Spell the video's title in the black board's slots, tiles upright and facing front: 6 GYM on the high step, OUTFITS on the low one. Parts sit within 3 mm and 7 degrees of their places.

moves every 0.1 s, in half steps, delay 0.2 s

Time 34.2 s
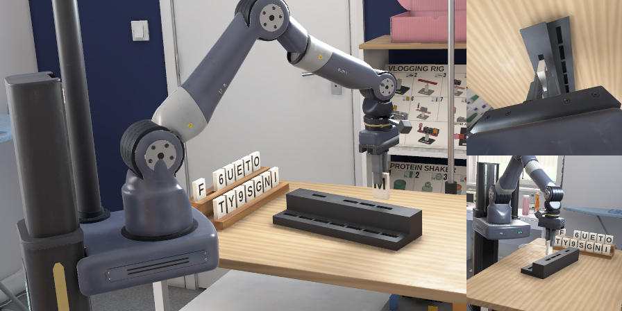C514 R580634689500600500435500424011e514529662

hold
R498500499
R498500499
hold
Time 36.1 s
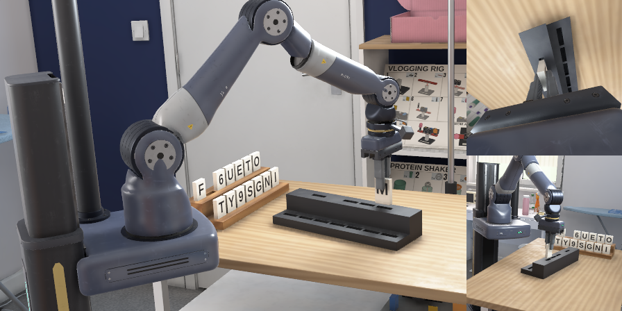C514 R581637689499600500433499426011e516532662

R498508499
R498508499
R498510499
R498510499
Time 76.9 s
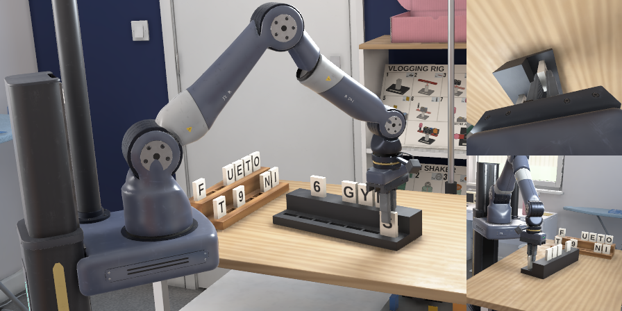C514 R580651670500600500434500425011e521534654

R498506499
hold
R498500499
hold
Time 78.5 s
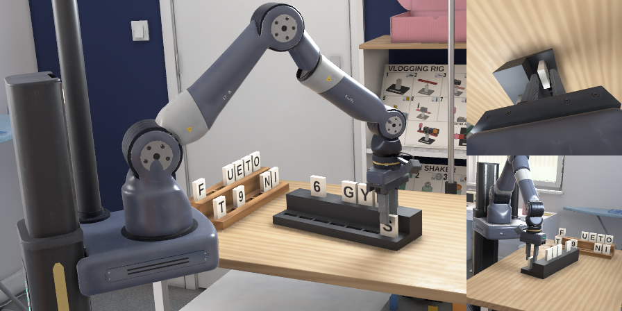C514 R580650670500600500434500425026e521534654

R439430532500470500500
R418452544500458500500
R402476552499452502500
R394490556500448503500
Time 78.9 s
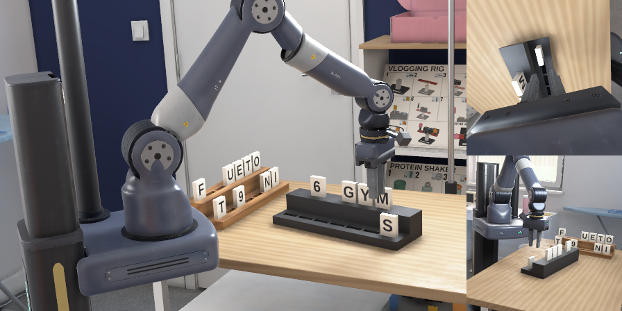C514 R572635674500600500444500417026e510523654

R392496555500446503500
R392498555500446500500
R394500556500448500500
R393500557500448503500
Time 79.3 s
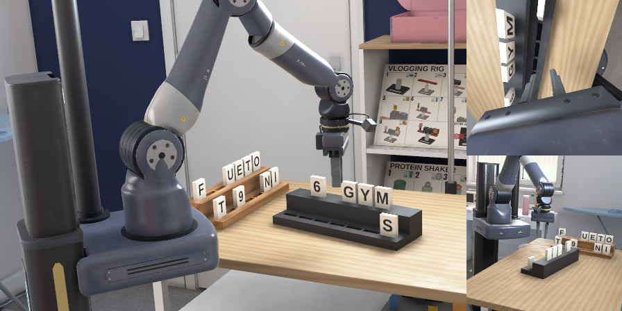C514 R550632686499600500479500402026e496515658

R394500556500448503500
R393498557502446501500
R393498557502446501500
R394500556500446503500
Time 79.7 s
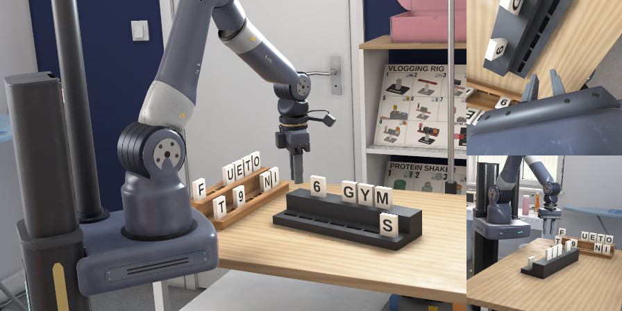C514 R527632698499600499518499402026e485510663

R394500556502448501500
R394500556502448501500
R398498554500450503500
R413498547499456502500
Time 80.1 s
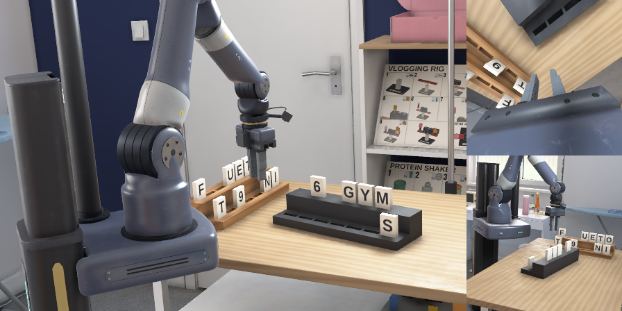C514 R504632711500600499556499417026e474508667

R429500539502464501500
R451506526502476501500
R471510516502486501500
R487508508500492503500
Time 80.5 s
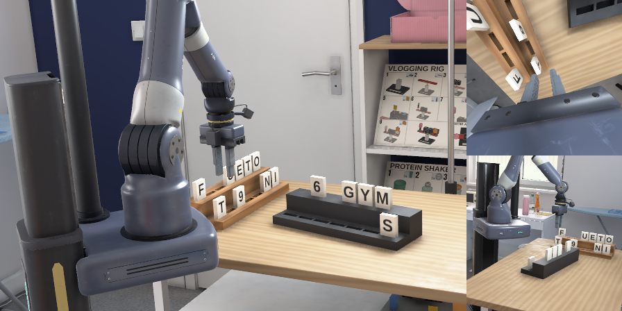C514 R485632721500600499580499440026e466508671

hold
R501500498
hold
hold
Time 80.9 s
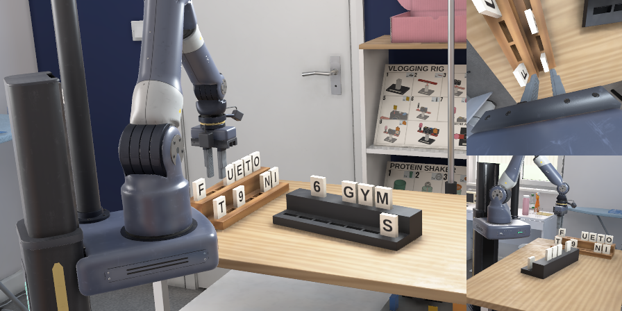C514 R481633723499600499584500446026e465509674

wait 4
R502498497
hold
hold
hold
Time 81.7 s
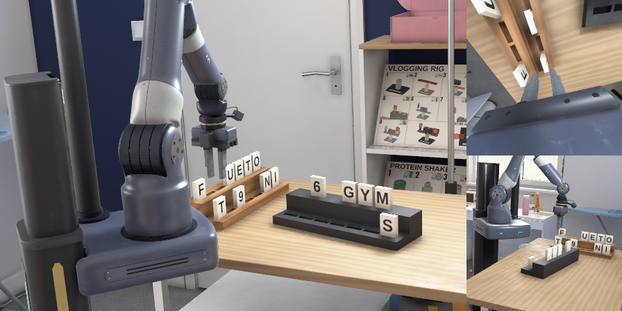C514 R481633723499600499584500446026e465509674

R500510497501500498500
R500526497
R500548497501500498500
R501564498
R501566498
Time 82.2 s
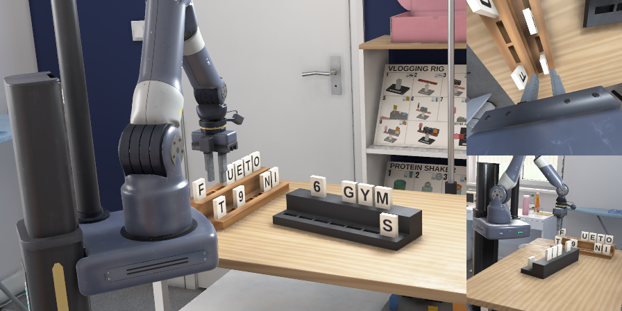C514 R481637723500600499584500446026e465510675

R500558497
R500542497
R500524497501500498474
R500510497
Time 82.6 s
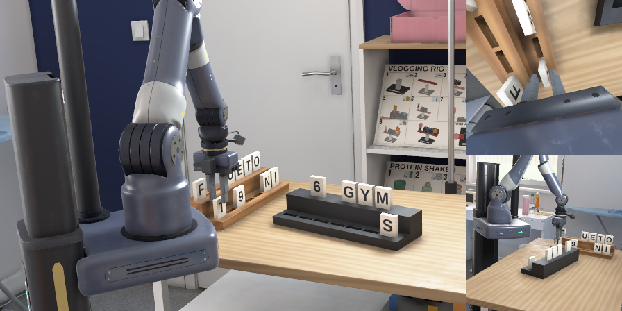C514 R481651723500600499584500446026e469517686

R500504497
hold
R501500498
hold
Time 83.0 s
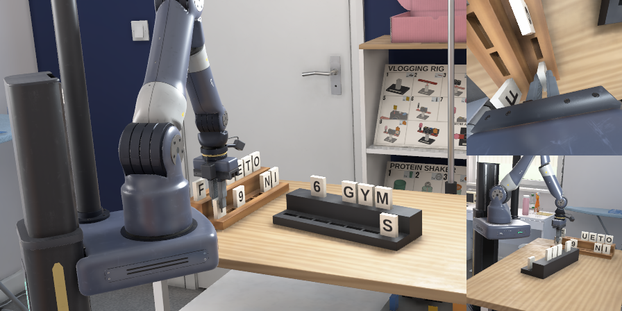C514 R481653723501600500584499446012e470519688

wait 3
R501488498
R501472498
R506456495500504500500
R517452490500510500500
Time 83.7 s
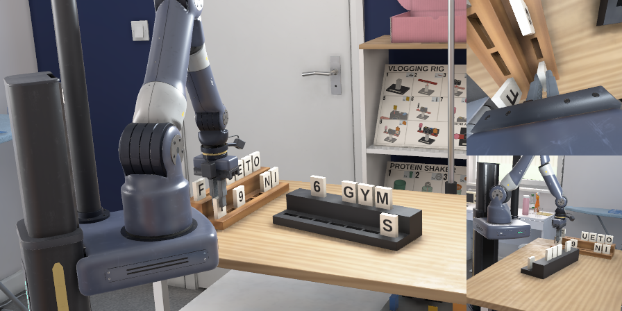C514 R481652723501600499584499446011e469518688

R540466480500522500500
R562484466500534500500
R586494454500546500500
R601498448500556500500
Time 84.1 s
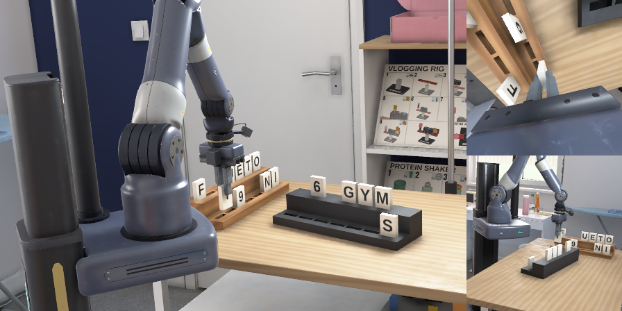C514 R487644720500600499577499436011e470513680

R608500445500560500500
R608500445500560500500
R610498442500560497500
R609498444500560497500
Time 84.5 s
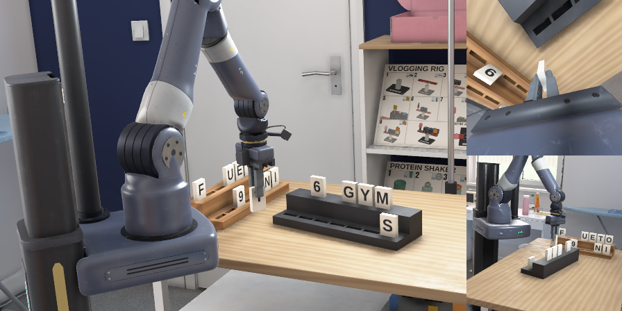C514 R509644709499600500545500411011e480513674

R606500444498560499500
R609500444500560500500
R609500444501560498500
R609500444500560497500
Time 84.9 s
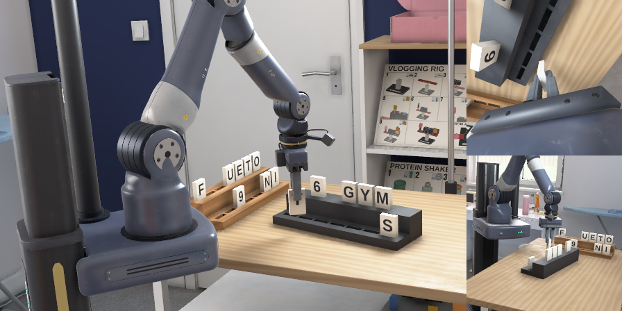C514 R532643697499600500501500400011e492516668

R609500444498560499500
R602500446500558500500
R592500453501550498500
R573504462500540497500
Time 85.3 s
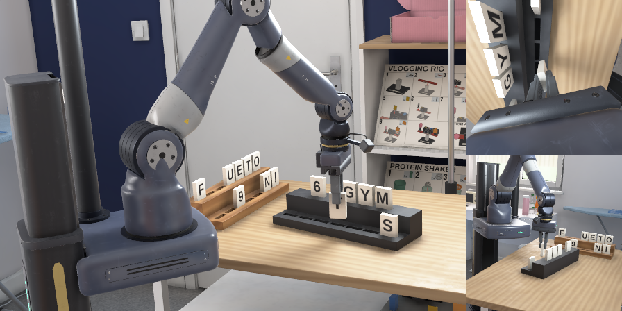C514 R556644685499600500457500410011e504521662

R549510474498528499500
R530514483500518500500
R513510492
hold
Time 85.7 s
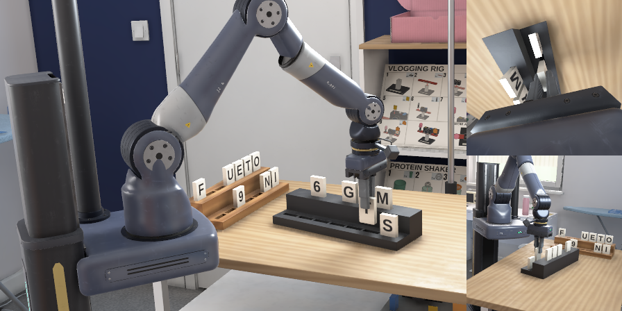C514 R570645678499600500435500424011e513527658

hold
hold
hold
hold
R497500500
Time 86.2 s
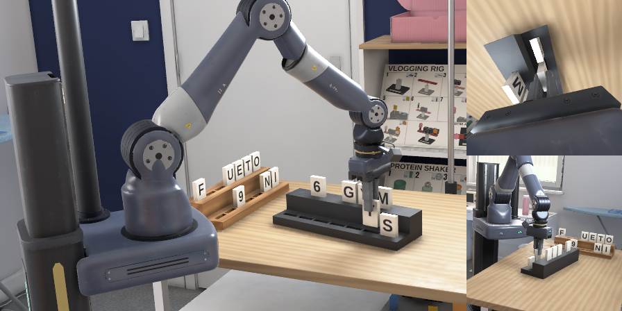C514 R571646678500600500433500425011e515528658

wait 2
R497498498
hold
R498498499
R500502497500502500500
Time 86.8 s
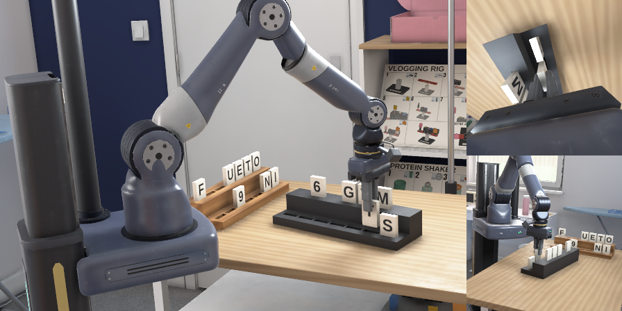C514 R571646678500600500433500425011e515528658

R500508497
R500510497
R498508499
R498508499
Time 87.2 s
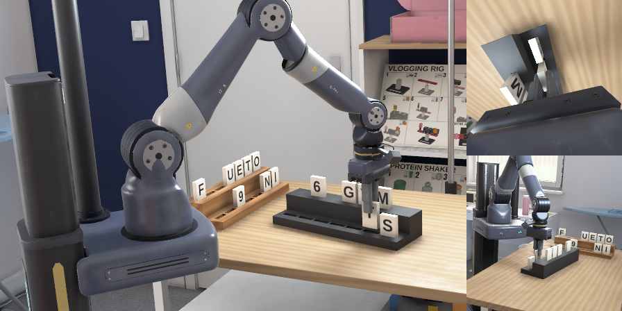C514 R571648678499600500433500426011e515529658

R498508499
R498508499
R498508499
R498510499
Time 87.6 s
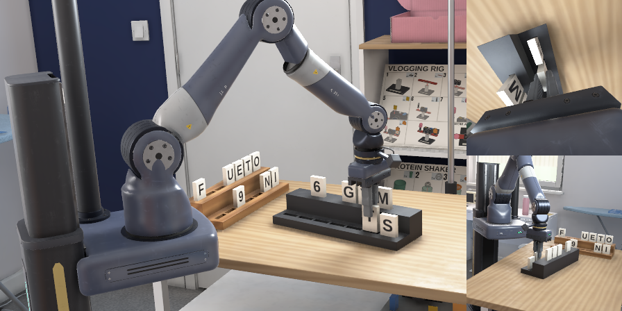C514 R571650678499600500433500426011e516530658

R498510499
R498508499
R498506499
R498504499
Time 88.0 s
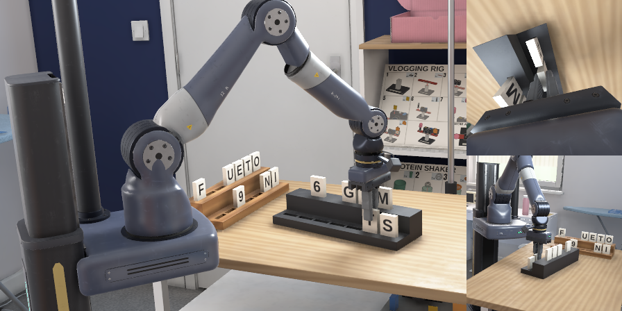C514 R571652678500600500433500426011e517531658

hold
hold
hold
R498498499500500500515
hold
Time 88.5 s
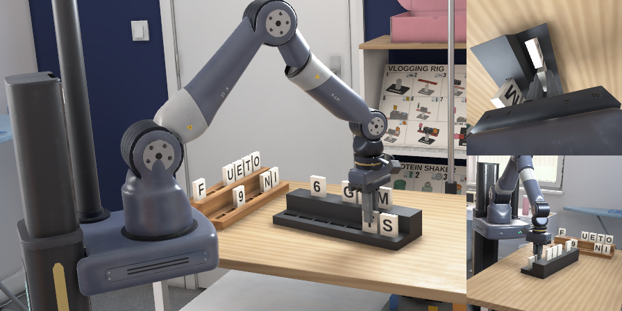C514 R571653678500600500433500426011e518532659

hold
hold
hold
hold
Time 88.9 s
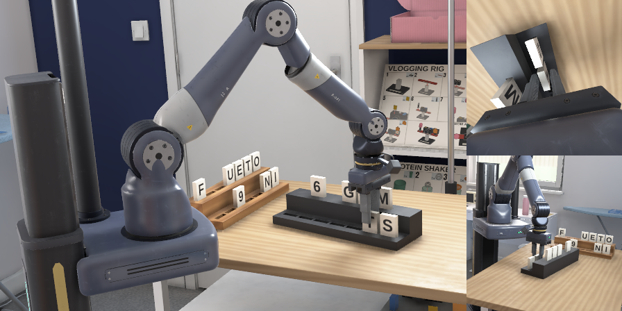C514 R571653678499600500433500426026e518532659

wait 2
R498486499
R497468500
R495440506500498500500
R490420517500492500500
R479418542500480500500
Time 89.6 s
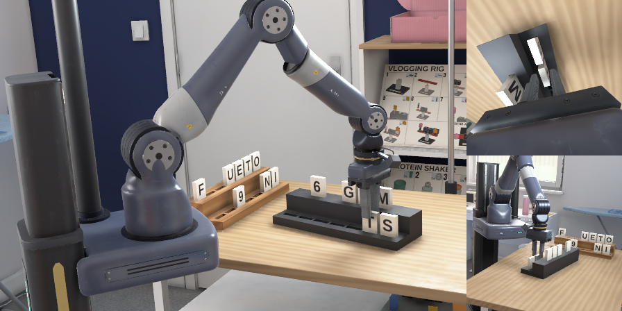C514 R571648678499600500433500426026e516530658

R466432567500468500500
R453456590500458500500
R447480605500450500500
R445494611500448500500
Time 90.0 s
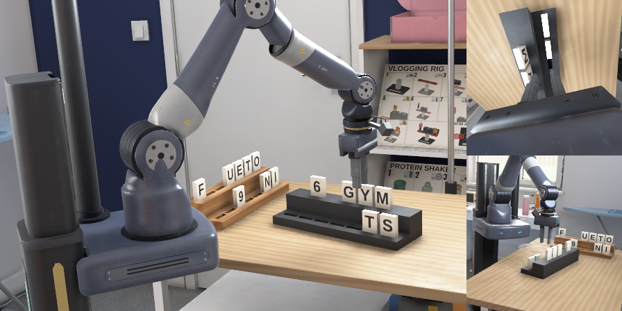C514 R565633689500600500447500415026e507522660

R445498608500448500500
R445498608502448501500
R446500610502448501500
R446500610502448501500
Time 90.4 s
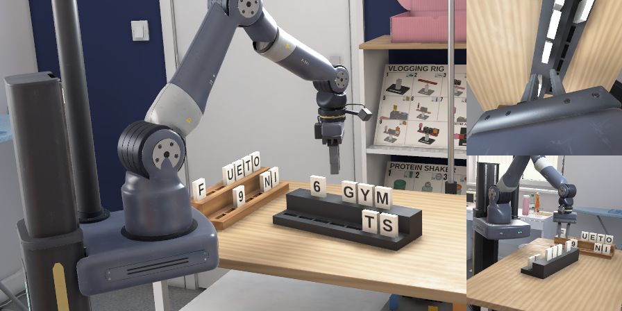C514 R554631714500600500484500401026e500522671

R442498612500448500500
R443498610500448500500
R445498611502446501500
R447500608502448501500
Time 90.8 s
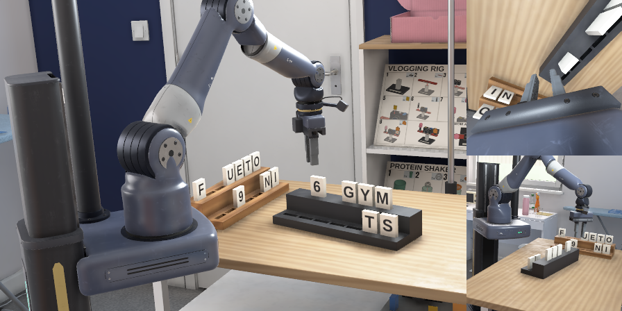C514 R542631738500600499524499403026e496526683

R445500608502448501500
R443498610502448501500
R447498605502450501500
R452500591502456501500
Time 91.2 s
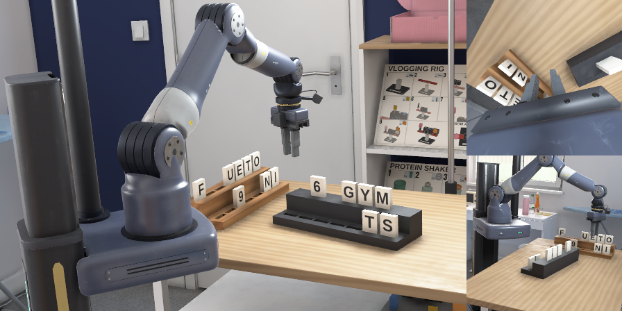C514 R530631762499600499560500420026e491535696

R461502573501464498500
R475506551501476498500
R485512531502484501500
R493510512
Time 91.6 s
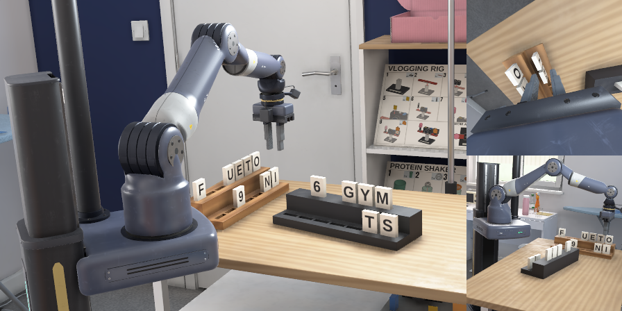C514 R521632781500600499581500442026e487547707

hold
hold
hold
hold
hold
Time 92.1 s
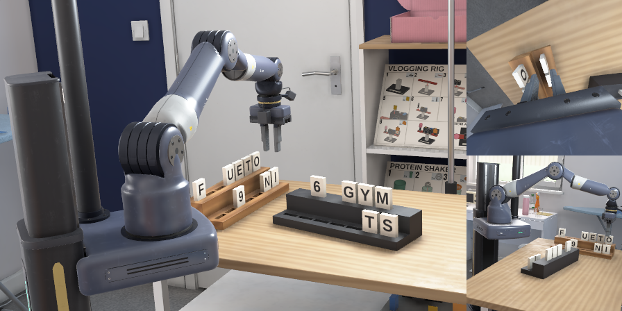C514 R520634784499600500584501446026e487551710

hold
R501498496
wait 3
R498508499
R498522499498498499500
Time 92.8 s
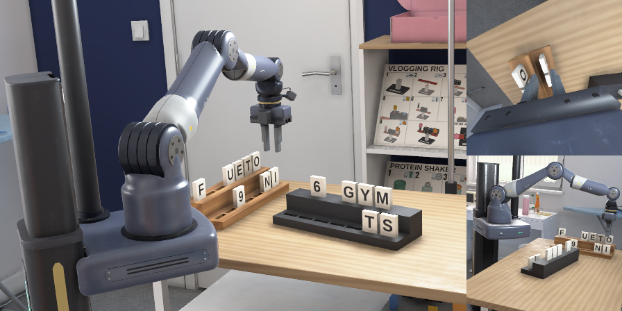C514 R520634784499600500584501446026e487551710

R497546498
R497562498
R498564496
R500556497
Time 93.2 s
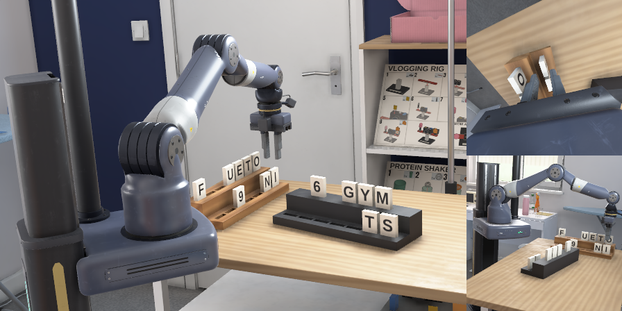C514 R519641784499600499584500446026e487554711

R500540497
R498524499501498498474
R498510499
R500504497500500500500
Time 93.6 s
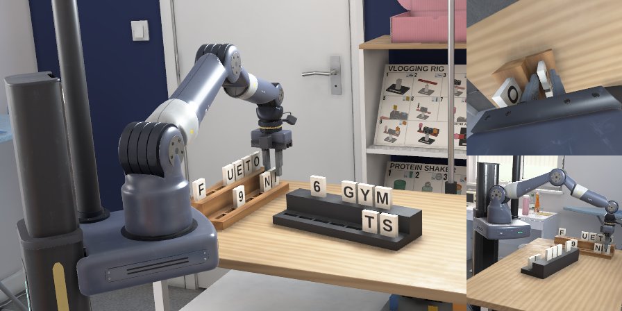C514 R520652784499600499584500446026e488559714

hold
R500498497
hold
hold
hold
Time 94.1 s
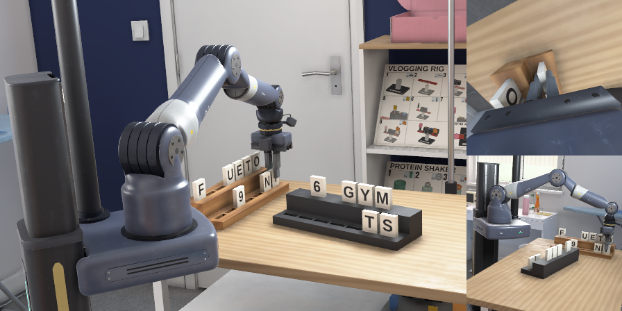C514 R519653784500600499585500447011e488560714

hold
R500486497
R500470497
R500444497
R500420497
R500408493500502500500
R505406484500508500500
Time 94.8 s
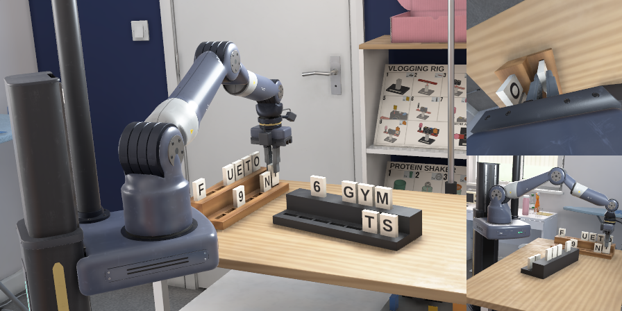C514 R520647784500600499585500447011e488557713

R516410462500518500500
R525422439500530500500
R536448415500542500500
R542472399500550500500
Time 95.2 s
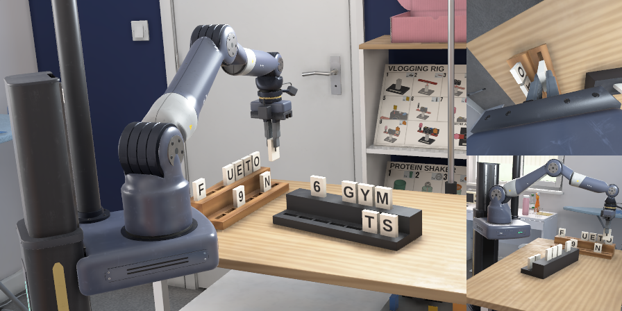C514 R521628780500600499581500441011e487545707

R547488390500554500500
R546494387500556500500
R545498389499554502500
R548498389499556502500
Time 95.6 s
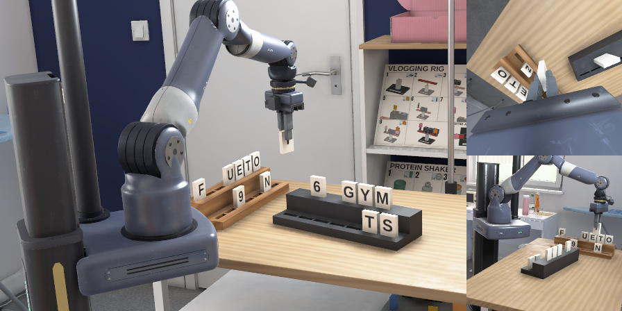C514 R530621760500600500555500416011e489530693

R548498389500556500500
R546498387498556499500
R545498389498554499500
R547498390498554499500
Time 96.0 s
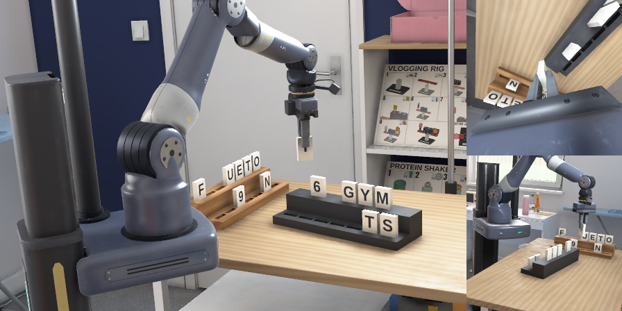C514 R540621736499600500516500401011e492522680

R548500389500554500500
R547506390500554500500
R545524392498554499500
R542546399498550499500
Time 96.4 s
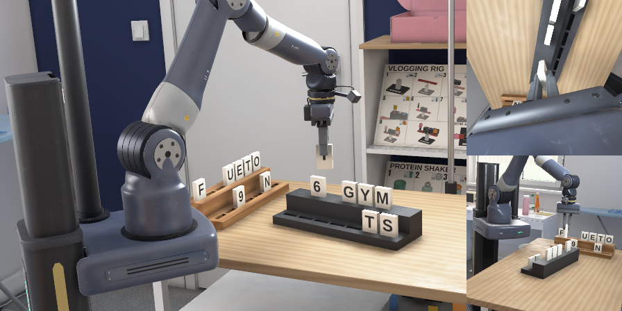C514 R551621712499600500475500403011e495517668

R536570415500542500500
R526584435500532500500
R515578459498520499500
R507562478500510497500
